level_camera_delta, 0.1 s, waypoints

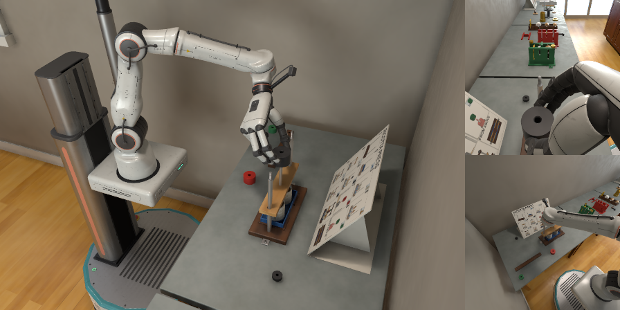R 116 791 994, 44 82 -35, -61 -1 -79, 50, tips 22 30 177, 34 102 178, 8 101 178, -14 61 80, -31 60 72. Base. Camera 1055, -3 62 78, 100 4 0

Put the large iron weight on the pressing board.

R500506500500500500486t504527494i499488498m500487496r500500500l501499500 B499499500
